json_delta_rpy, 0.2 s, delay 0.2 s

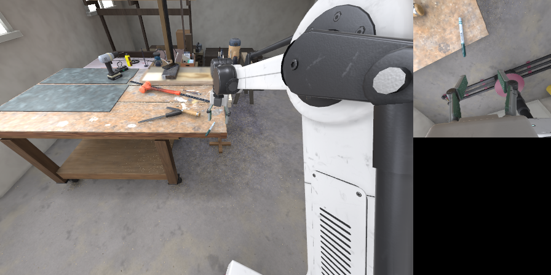R 641 419 161, -1 0 -100, 13 -99 0, 73. Base. Head 23 45. Camera 55 232 649, 65 28 -71, 39 -92 0

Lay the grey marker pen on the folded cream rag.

{"arm": {"position": {"x": 19.1, "y": 16.2, "z": -19.7}, "rotation": {"roll": 0.0, "pitch": -0.2, "yaw": -2.5}, "grip": 0.40}}
